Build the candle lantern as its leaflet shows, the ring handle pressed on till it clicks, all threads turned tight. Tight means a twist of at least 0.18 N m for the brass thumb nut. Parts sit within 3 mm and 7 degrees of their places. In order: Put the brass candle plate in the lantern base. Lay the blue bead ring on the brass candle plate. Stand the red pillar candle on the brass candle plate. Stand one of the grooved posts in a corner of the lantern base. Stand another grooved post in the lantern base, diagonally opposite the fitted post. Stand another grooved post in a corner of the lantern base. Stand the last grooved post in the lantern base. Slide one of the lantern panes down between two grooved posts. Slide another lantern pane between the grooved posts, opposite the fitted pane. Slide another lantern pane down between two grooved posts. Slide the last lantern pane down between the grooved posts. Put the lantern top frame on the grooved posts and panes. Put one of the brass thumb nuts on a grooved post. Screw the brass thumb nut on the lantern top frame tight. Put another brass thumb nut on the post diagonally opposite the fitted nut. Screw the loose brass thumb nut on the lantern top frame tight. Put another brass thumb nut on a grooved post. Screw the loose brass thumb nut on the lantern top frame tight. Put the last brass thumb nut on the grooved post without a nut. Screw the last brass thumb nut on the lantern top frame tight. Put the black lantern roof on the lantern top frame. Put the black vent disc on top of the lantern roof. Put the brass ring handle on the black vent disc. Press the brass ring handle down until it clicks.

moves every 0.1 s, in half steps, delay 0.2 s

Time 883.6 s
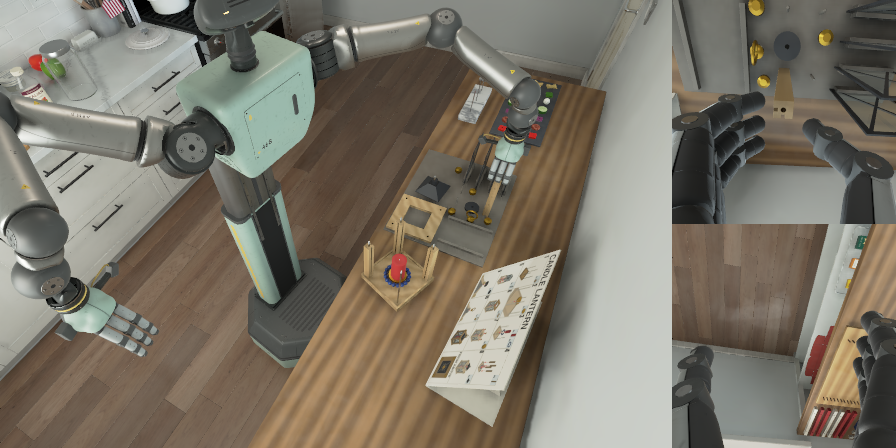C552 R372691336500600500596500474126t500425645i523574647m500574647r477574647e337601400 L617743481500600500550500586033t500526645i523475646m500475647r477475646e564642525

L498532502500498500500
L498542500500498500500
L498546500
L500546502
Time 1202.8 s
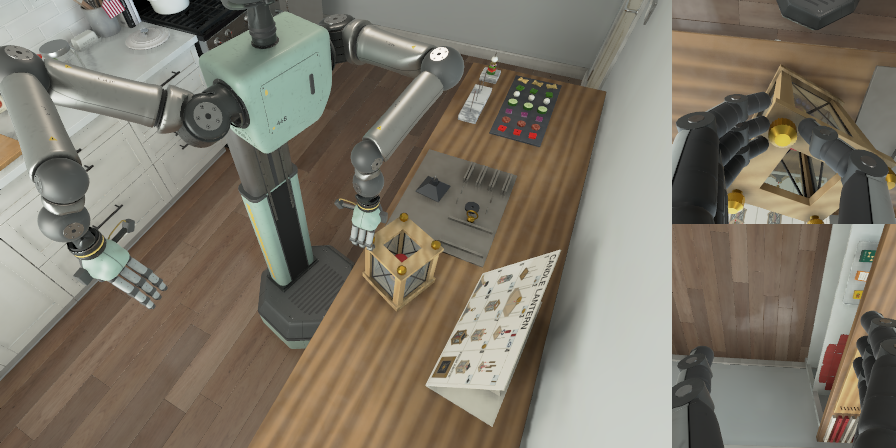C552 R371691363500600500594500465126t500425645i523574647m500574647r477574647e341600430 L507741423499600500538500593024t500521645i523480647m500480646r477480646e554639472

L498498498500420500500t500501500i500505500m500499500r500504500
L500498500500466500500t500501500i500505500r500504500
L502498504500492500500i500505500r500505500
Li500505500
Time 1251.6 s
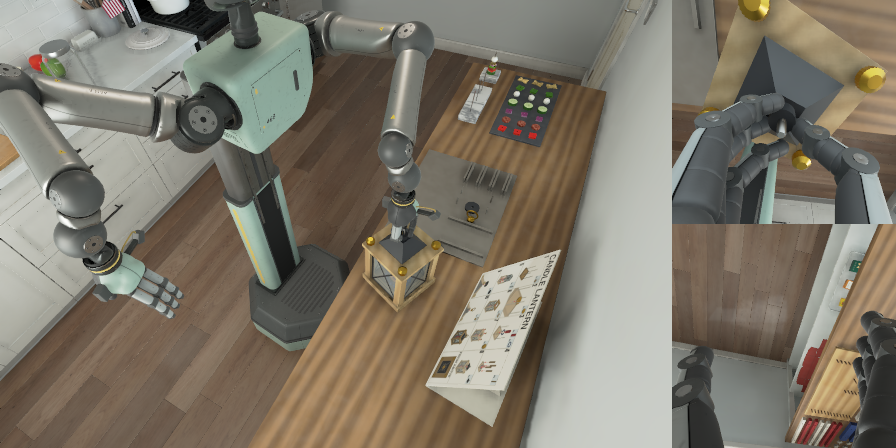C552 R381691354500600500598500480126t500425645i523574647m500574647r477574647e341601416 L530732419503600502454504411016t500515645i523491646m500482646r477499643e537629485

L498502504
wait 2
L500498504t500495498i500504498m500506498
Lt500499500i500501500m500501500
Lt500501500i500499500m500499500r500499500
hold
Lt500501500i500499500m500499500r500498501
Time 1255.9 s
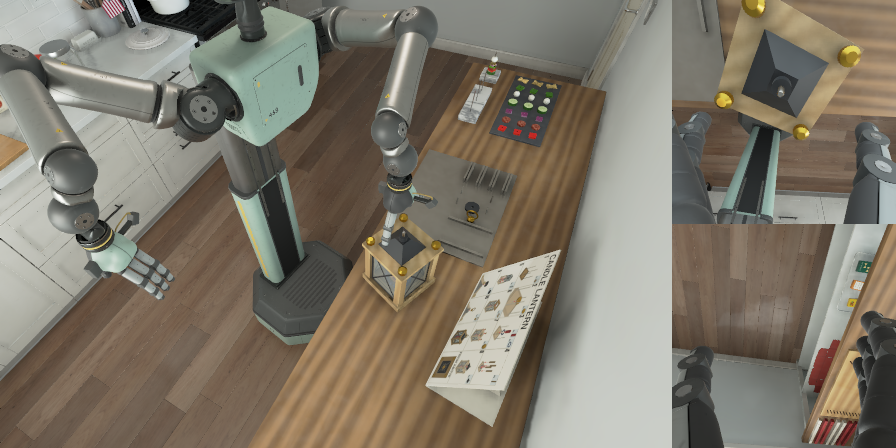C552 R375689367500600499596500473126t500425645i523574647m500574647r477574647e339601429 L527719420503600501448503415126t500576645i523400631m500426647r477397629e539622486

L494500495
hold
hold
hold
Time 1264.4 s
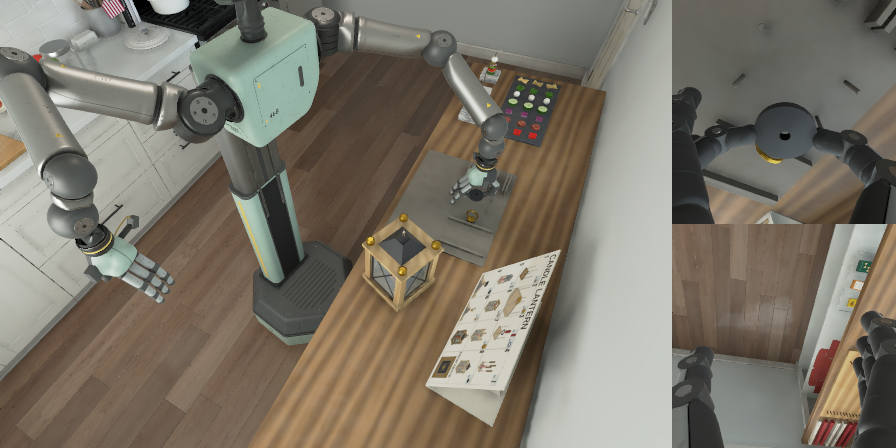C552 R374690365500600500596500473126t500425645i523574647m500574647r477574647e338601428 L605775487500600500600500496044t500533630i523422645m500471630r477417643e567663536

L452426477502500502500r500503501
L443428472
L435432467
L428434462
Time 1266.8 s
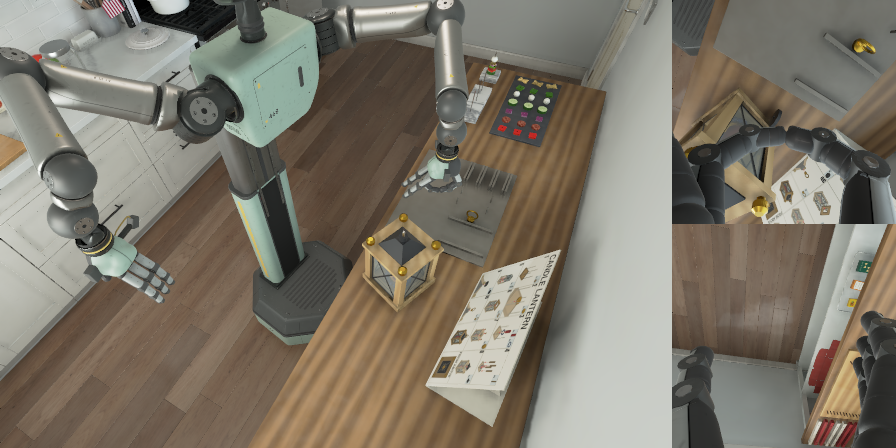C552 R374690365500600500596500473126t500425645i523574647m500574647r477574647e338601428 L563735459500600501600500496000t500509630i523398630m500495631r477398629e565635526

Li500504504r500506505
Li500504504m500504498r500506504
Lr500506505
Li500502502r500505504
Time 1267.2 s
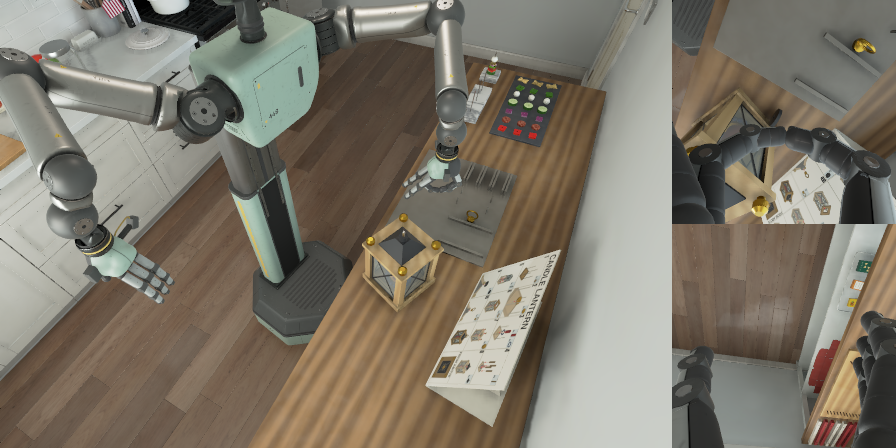C552 R374691364500600500596500473126t500425645i523574647m500574647r477574647e339601428 L563735459500600501600500496000t500510629i523401632m500495631r477403633e565635526

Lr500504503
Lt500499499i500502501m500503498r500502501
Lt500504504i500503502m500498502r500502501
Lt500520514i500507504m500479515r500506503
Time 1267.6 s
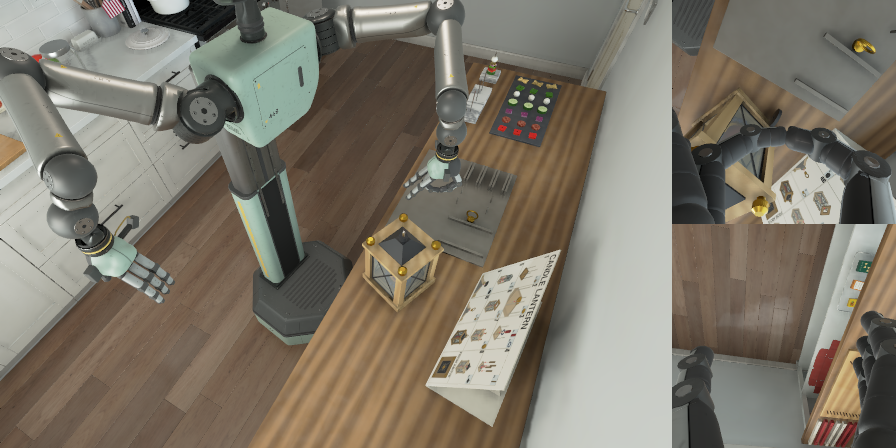C552 R374691364500600500596500473126t500425645i523574647m500574647r477574647e339601428 L563735459500600501600500496000t500510629i523405635m500496631r477409638e565635526

Lt500546519i500511506m500450519r500512506
Lt500560513i500515507m500439514r500515508
Lt500550504i500511504m500456504r500512506
Lm500476497
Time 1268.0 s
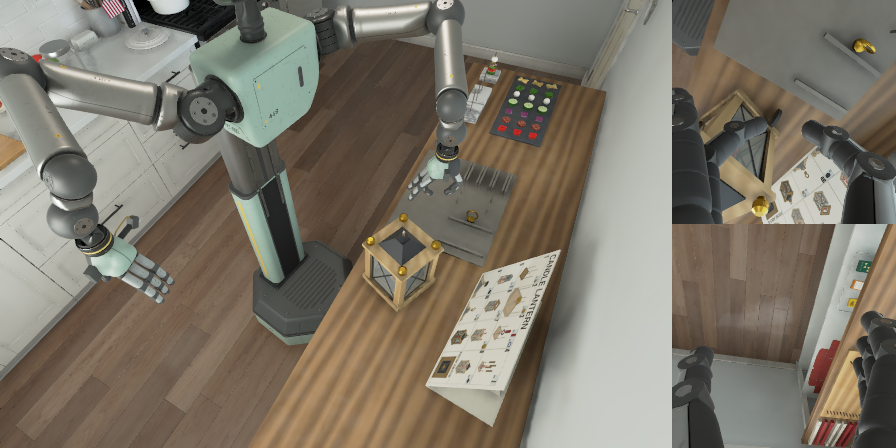C552 R374691364500600500596500473126t500425645i523574647m500574647r477574647e339601428 L563735459500600501600500496072t500545649i523421646m500454651r477419643e565635526

Li500502499m500487496
Li500499498
Li500500499m500497498r500502500
L502506500496504502500t500497499i500503500m500504499r500505500
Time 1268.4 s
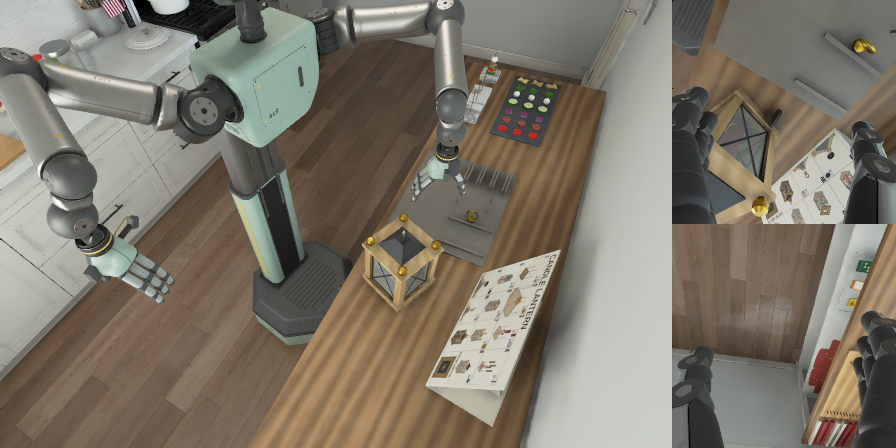C552 R374691364500600500596500473126t500425645i523574647m500574647r477574647e339601428 L563735459500600501600500496126t500574646i523427647m500429648r477425646e565635526

L503514494492508503500t500493499i500507500m500508500r500508500
L505524492487514507500t500490499i500510500m500510500r500510500
L507530489483518508500t500491499i500511500m500510500r500510500
L507534487481520508500t500492500i500511500m500511500r500511500
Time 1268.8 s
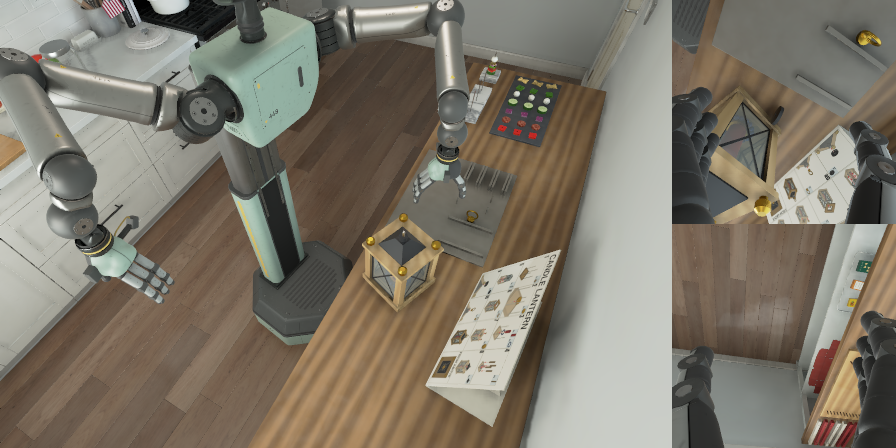C552 R374691364500600500596500473126t500425645i523574647m500574647r477574647e339601428 L563737457498600497600502492118t500569646i523432647m500433647r477432647e565636527

L506534485481520508500t500493500i500511500m500511500r500511500
L506536485479520508500t500493500i500511500m500511500r500511500
L506536485479520508500t500493500i500511500m500511500r500511500
L505536486479520506500t500493500i500511500m500511500r500511500
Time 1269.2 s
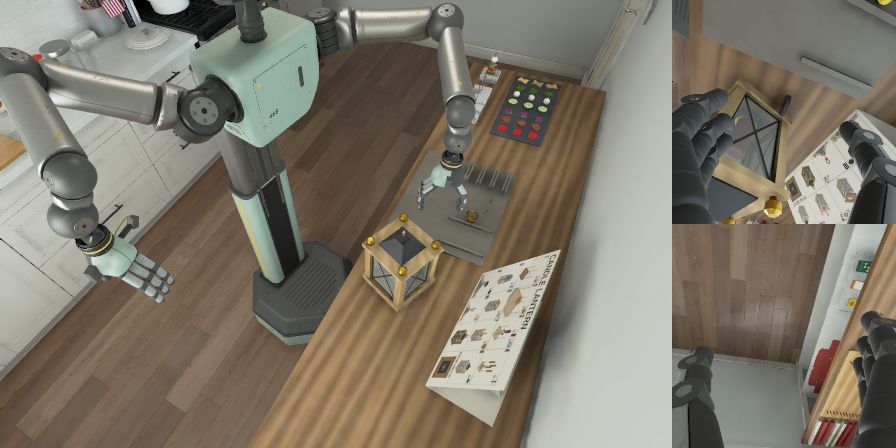C552 R374690364500600500596500473126t500425645i523574647m500574647r477574647e338601428 L565746453489598483597506475093t500559646i523447647m500448647r477447647e567644533

L507536487477518506500t500492500i500511500m500512500r500512500
L508534485477518506500t500491499i500511500m500512500r500512500
L506536485477518504500t500490499i500512500m500512500r500512500
L502542482480516502500t500490500i500512500m500512500r500512500
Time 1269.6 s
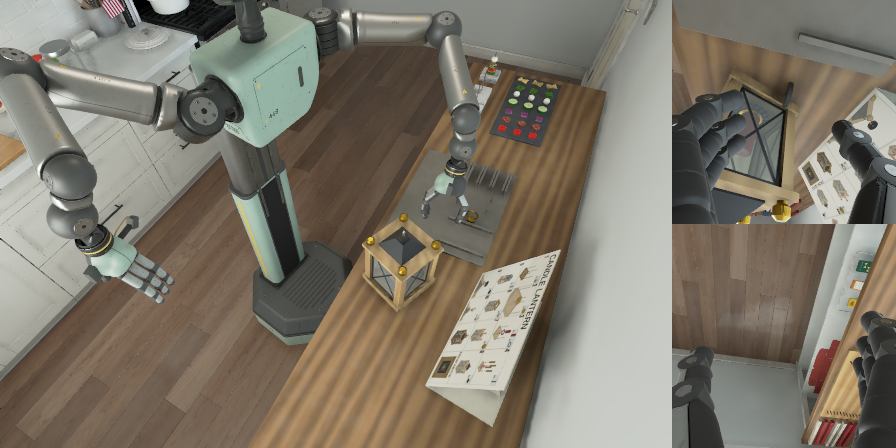C552 R374691364500600500596500473126t500425645i523574647m500574647r477574647e338601428 L566753449482594471592506462075t500553646i523458647m500460647r477459647e568649536

L498546480482514502500t500490500i500512500m500512500r500512500
L494546477486512503500t500490500i500507500m500505500r500505500
L492546479488508503500t500489500i500506500m500505500r500505500
L490544481492506501500t500489500i500504500r500504500e493528473
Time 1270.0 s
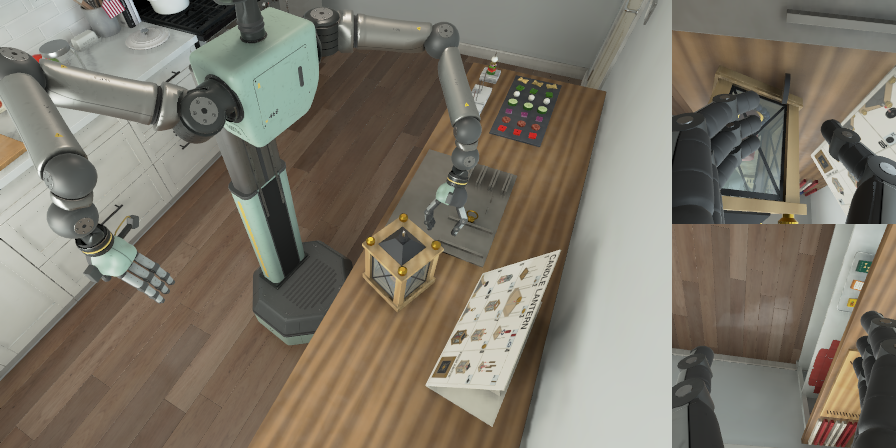C552 R374690365500600500596500473126t500425645i523574647m500574647r477574647e338601428 L566762444476589461587502451051t500542645i523472647m500473647r477472647e567657536

L490540483t500488500
L490532485t500498499i500502499m500502499
L491528489498500500500t500494498i500504499m500504499r500505499
L494516495t500498500i500501500m500501500r500501500
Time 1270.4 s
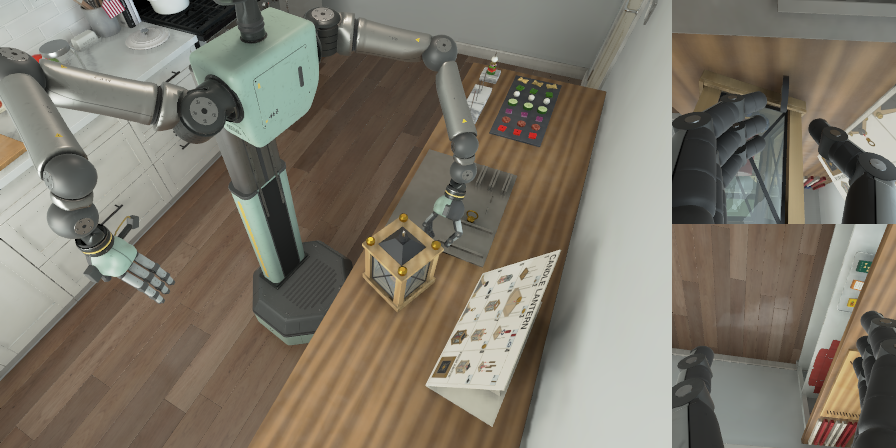C552 R374691364500600500596500473126t500425645i523574647m500574647r477574647e338601428 L564773439473587458585501447036t500530645i523476647m500477647r477477647e565665530

R500498504 L498504500t500496500
Lt500496500r500498500
Lt500495499i500502499m500502499r500502499
Lt500500501i500499500m500499500r500499500
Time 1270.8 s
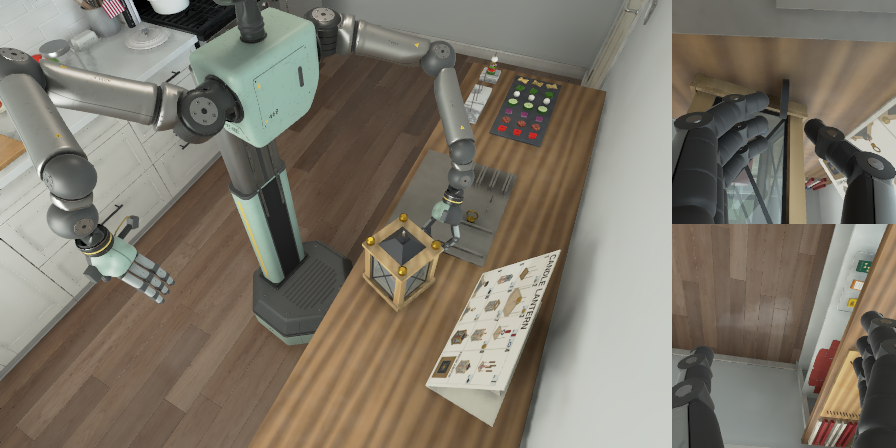C552 R374691364500600500596500473126t500425645i523574647m500574647r477574647e338601428 L563775438473586457585500447031t500527645i523478647m500478647r477478647e565667529

L496510498t500499500
L491522489i500500501m500500501r500500501
L486534484t500496500i500503500m500503500r500503500
L486536482t500496500
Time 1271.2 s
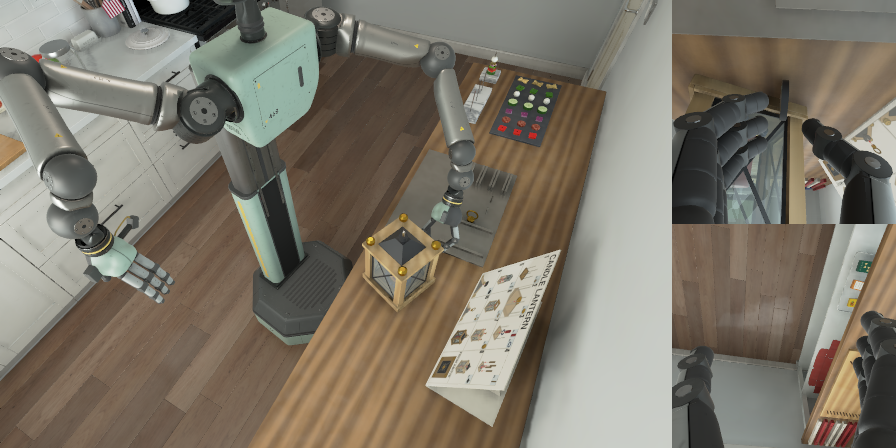C552 R374691364500600500596500473126t500425645i523574647m500574647r477574647e338601428 L562777437473586457585500447030t500526645i523477647m500478646r477478646e565667528

L486532484t500499500i500501500m500501500r500501500
L491524489t500496499i500503499m500503499r500503499
L496512498t500498500i500501500m500501500r500501500
L498502500t500496499i500502499m500502499r500502499
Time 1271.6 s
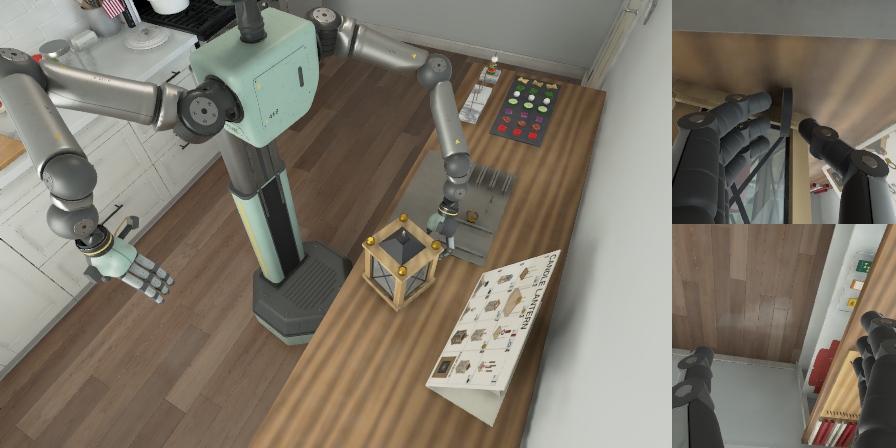C552 R374691364500600500596500473126t500425645i523574647m500574647r477574647e338601428 L560784433473586457585500447025t500523645i523480647m500480647r477480647e562673522

L500498502t500492498i500505499m500504499r500504499
Lt500499500i500502500m500502500r500502500
Lt500498501i500503501m500503501r500503501
Lt500498502i500503501m500503501r500503501
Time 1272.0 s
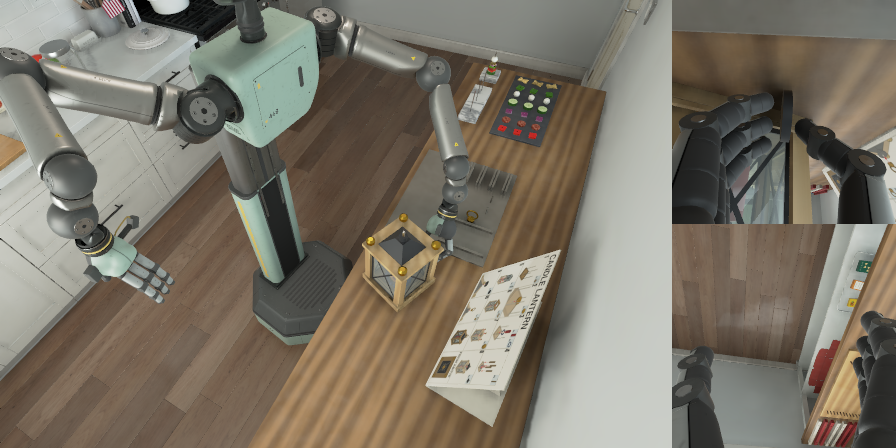C552 R374691364500600500596500473126t500425645i523574647m500574647r477574647e338601428 L559785433473586457585500447016t500517643i523484646m500483646r477483646e561674521

Li500504500m500504500r500504500
Lt500496500i500505500m500505500r500505500
Lt500495500i500505500m500505500r500505500
Lt500495500i500505500m500505500r500505500
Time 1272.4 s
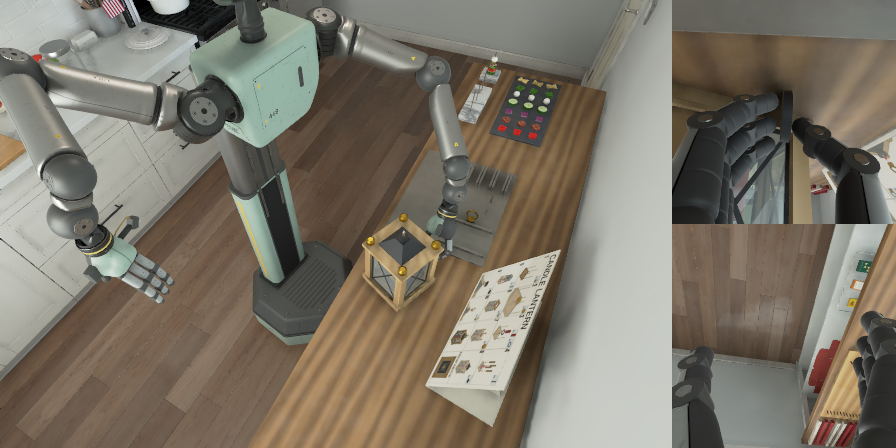C552 R374691364500600500596500473126t500425645i523574647m500574647r477574647e338601428 L559785432473586457585500447011t500516645i523487647m500487646r477487646e561674521

Lt500495500i500505500m500505500r500505500
Lt500500499i500503500m500501500r500505500
Lt500495498i500502499m500502499r500502499
Lt500489495i500505498m500505498r500504498
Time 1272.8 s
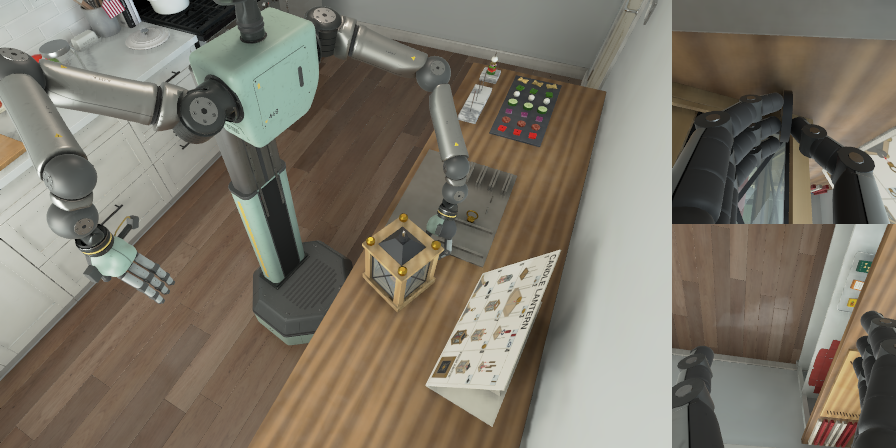C552 R374691364500600500596500473126t500425645i523574647m500574647r477574647e338601428 L559785433473586457585500447006t500513646i523490647m500490647r477490647e561674521

Lt500483492i500507496m500508496r500506496
hold
Lt500485493i500508496m500509496r500507497
Lt500486494
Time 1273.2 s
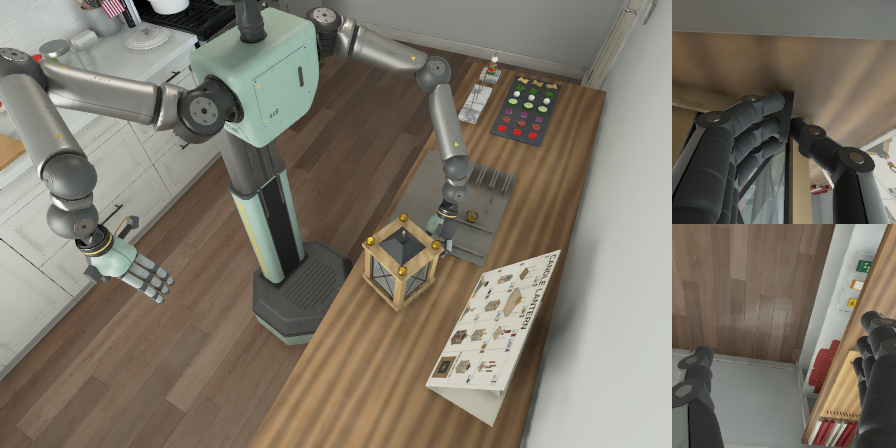C552 R374691364500600500596500473126t500425645i523574647m500574647r477574647e339601428 L559785433473586457585500447004t500512645i523491647m500490647r477491646e561674521

hold
Lt500487495i500506498r500506498
Lt500490496i500505498m500507497r500504498
hold
L502500504r500504499
hold
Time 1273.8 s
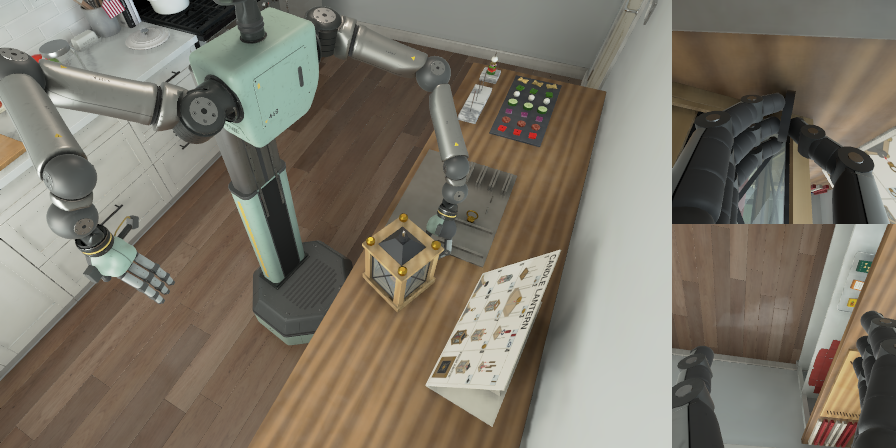C552 R374691364500600500596500473126t500425645i523574647m500574647r477574647e338601428 L559785432473586457585500447004t500511645i523491646m500490647r477492646e561674521

hold
L501484506
L503468508
L505452509
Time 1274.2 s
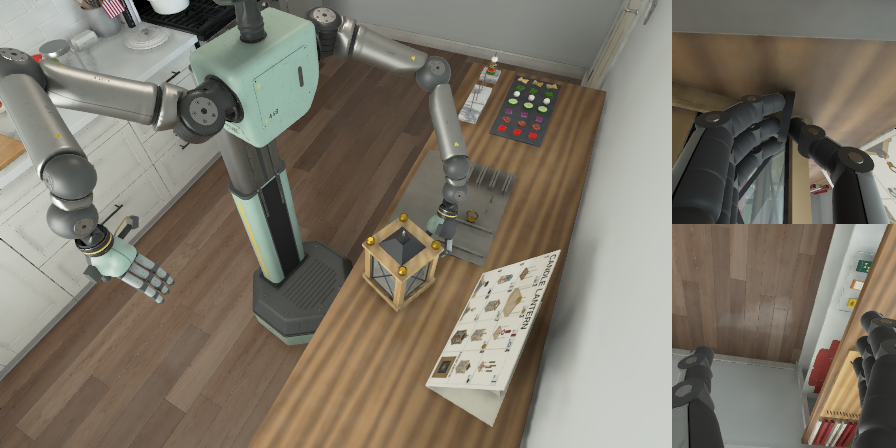C552 R374691364500600500596500473126t500425645i523574647m500574647r477574647e338601428 L559785433473586457585500447004t500511645i523491646m500490647r477491646e561674521

L503448510
L503454510
L503466508
L502480504
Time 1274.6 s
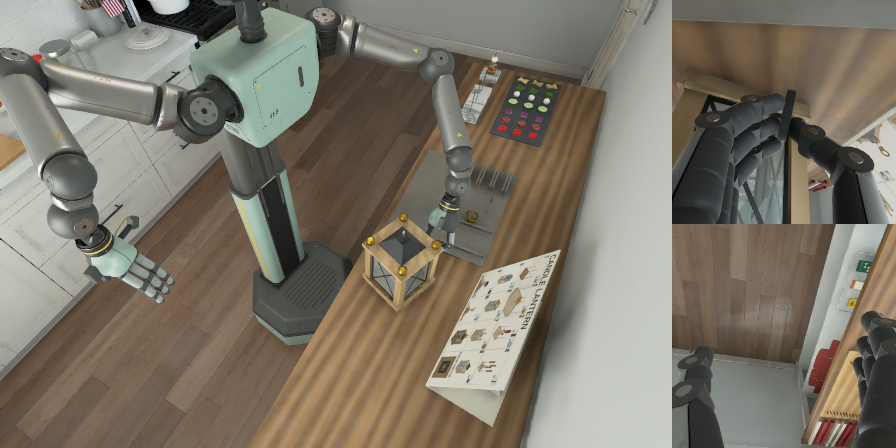C552 R374691364500600500596500473126t500425645i523574647m500574647r477574647e339601428 L560776434474586457585500448004t500511645i523491646m500489647r477491647e564669526

L500494504
hold
hold
L498498516497502492500
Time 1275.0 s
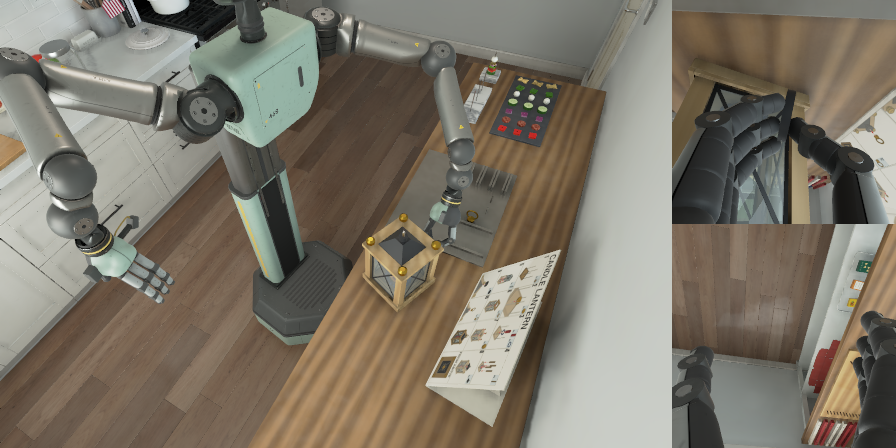C552 R374691364500600500596500473126t500425645i523574647m500574647r477574647e338601428 L561772435473586457585500447004t500511645i523491646m500489647r477491647e565666527

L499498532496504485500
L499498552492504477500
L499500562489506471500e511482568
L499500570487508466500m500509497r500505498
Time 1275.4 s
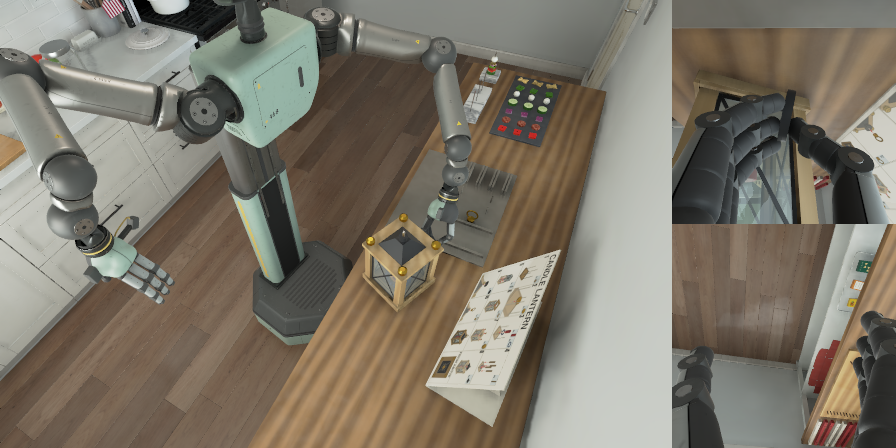C552 R374691364500600500596500473126t500425645i523574647m500574647r477574647e338601428 L561772439479587456584493446004t500511645i523491646m500489647r477491647e566665531

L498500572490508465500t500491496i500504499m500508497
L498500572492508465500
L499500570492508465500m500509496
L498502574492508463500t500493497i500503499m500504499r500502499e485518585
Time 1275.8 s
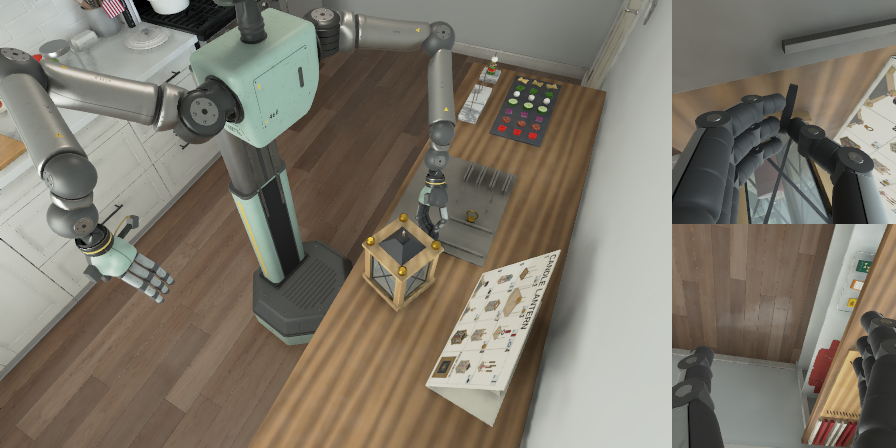C552 R374690365500600500596500473126t500425645i523574647m500574647r477574647e339601428 L561772455501586449574465443000t500507643i523494645m500493646r477495645e567662551

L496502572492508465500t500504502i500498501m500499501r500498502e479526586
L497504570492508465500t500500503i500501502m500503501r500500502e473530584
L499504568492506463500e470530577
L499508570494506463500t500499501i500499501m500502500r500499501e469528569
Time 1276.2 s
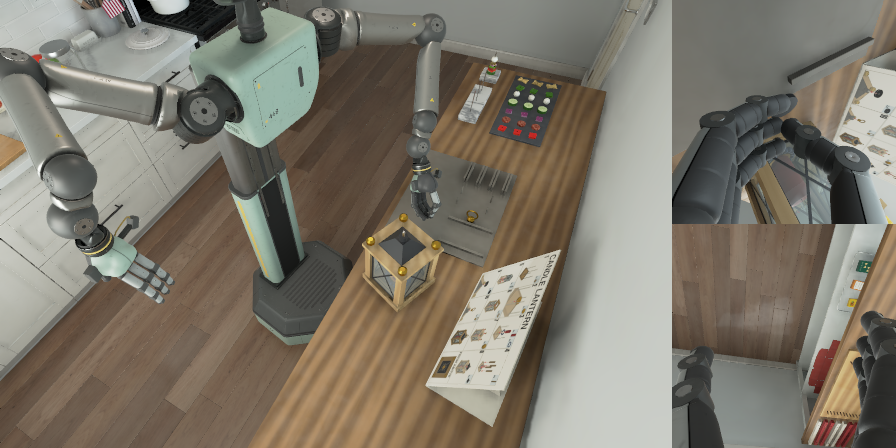C552 R374691364500600500596500473126t500425645i523574647m500574647r477574647e339601428 L561772468518581444561446441000t500507643i523495645m500492647r477495646e564665565

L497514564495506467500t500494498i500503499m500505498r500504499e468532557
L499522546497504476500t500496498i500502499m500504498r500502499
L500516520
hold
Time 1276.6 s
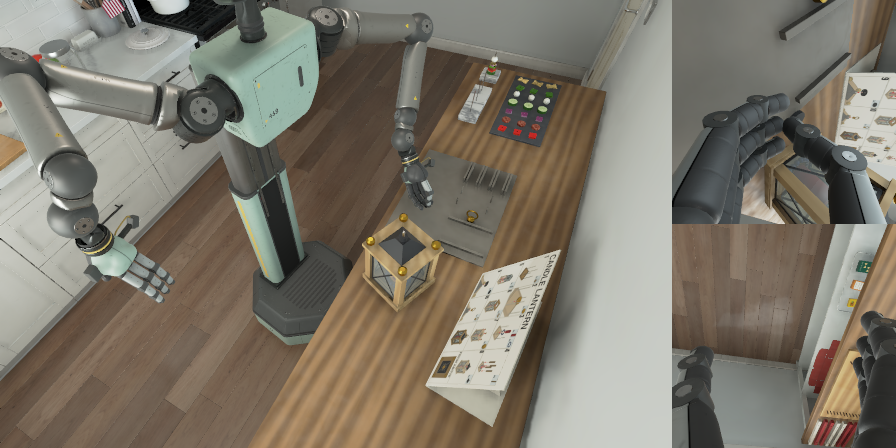C552 R374690365500600500596500473126t500425645i523574647m500574647r477574647e339601428 L561775483536572440542430442000t500507645i523496646m500493647r477497646e557673581

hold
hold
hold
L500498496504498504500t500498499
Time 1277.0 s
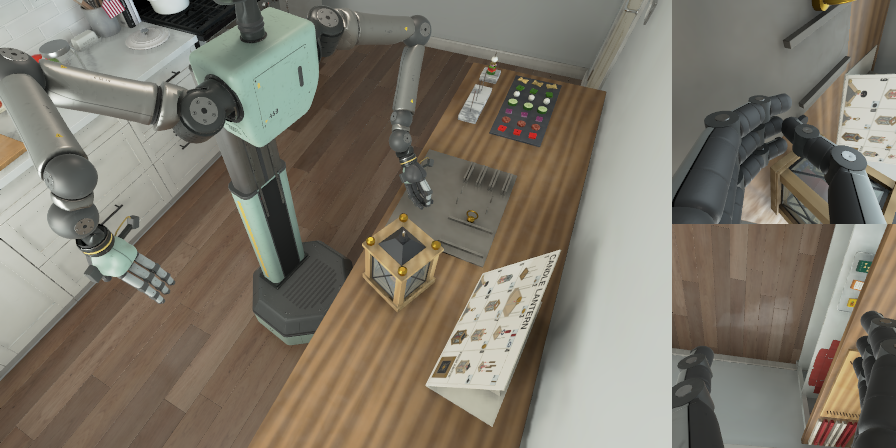C552 R374691364500600500596500473126t500425645i523574647m500574647r477574647e339601428 L561776483536571440541430442000t500507645i523497646m500492647r477497646e556673581

L503496488509496509500t500503500i500495500m500499499r500494501
L506494479513494513500t500512500i500486500m500490499r500485501
L507494475516492518500t500517500i500481500m500486499r500481500
L507492473518492520500m500486500r500484500
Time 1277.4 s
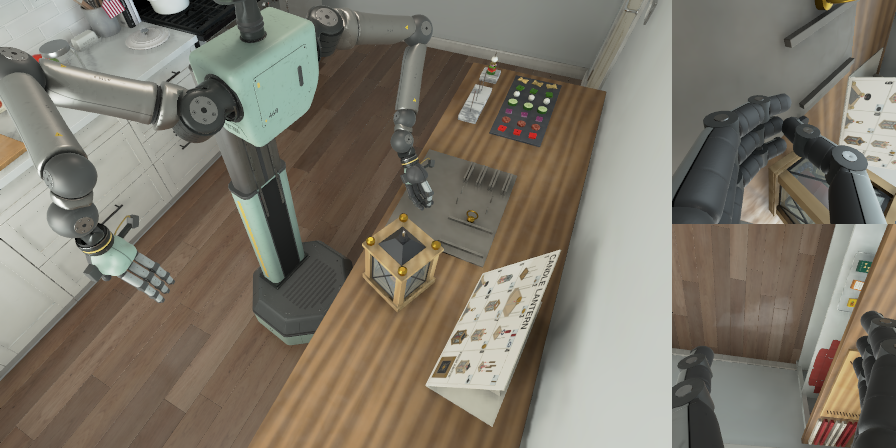C552 R374690365500600500596500473126t500425645i523574647m500574647r477574647e339601428 L562776481534575444545434440000t500508645i523495646m500492647r477495646e557672580

L507492473520492520500t500501500i500500501m500501500r500501500
L509492473522490518500t500499500i500502500m500502500r500502500
L509492473522490518500t500501500i500499500m500500501r500500501
L509494473522490518500t500506500i500493500m500493500r500493500
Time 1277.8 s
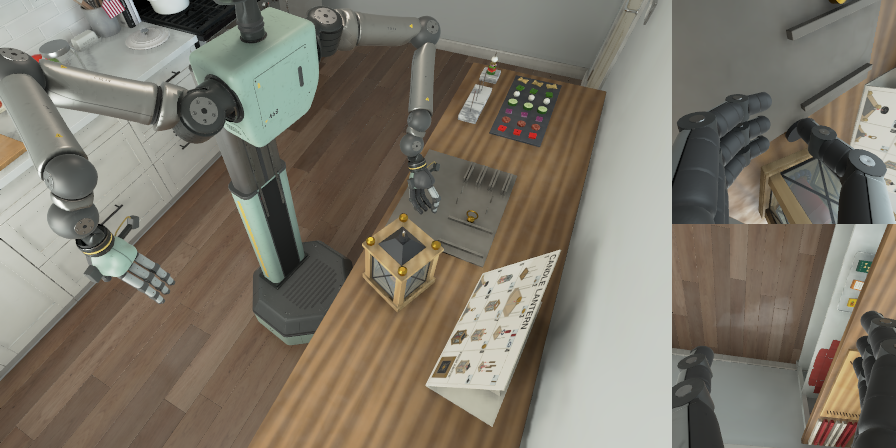C552 R374691364500600500596500473126t500425645i523574647m500574647r477574647e339601428 L563775475526586456557450435021t500520645i523482647m500482647r477482647e562670571

L507494473522488518500t500510500i500490500m500490500r500490500
L507492473522488516500t500512500i500489500m500489500r500489500
L507494475520490516500t500513500i500488500m500488500r500488500
L507494473520490516500t500513500i500488500m500488500r500488500
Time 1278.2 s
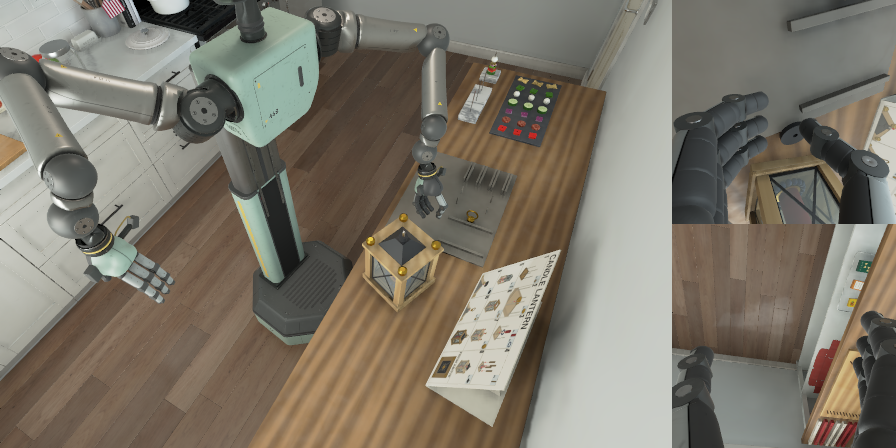C552 R374691364500600500596500473126t500425645i523574647m500574647r477574647e339601428 L565774469517595472568469434031t500525645i523476647m500476647r477476647e565668555

L507494475523488514500t500513500i500488500m500488500r500488500
L505492468523488514500t500511500i500490500m500489500r500489500
L502494466521490514500i500493500m500493500e488496406
L490496457515492510500e483498410
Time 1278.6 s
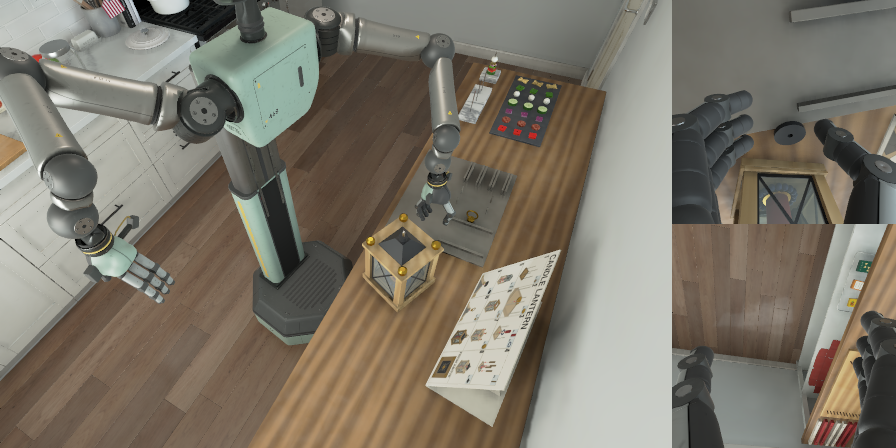C552 R374691364500600500596500473126t500425645i523574647m500574647r477574647e339601428 L567773462506599491577490437062t500540645i523461647m500461647r477461647e566667534

L481496452512494505500
R500498504 L478498459506498503500
L483498470
L491500487
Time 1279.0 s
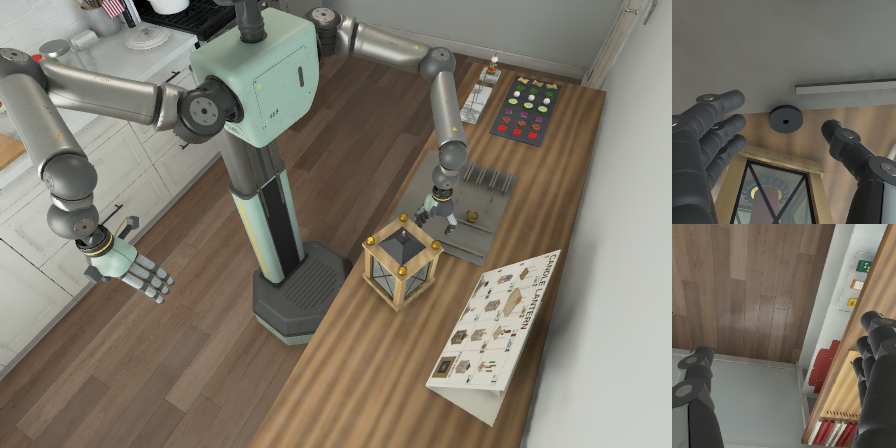C552 R374691364500600500596500473126t500425645i523574647m500574647r477574647e339601428 L564773452500600500580500440069t500544645i523458647m500458647r477457647e562667518

L498498500500500500500
hold
hold
Li500499500m500499500
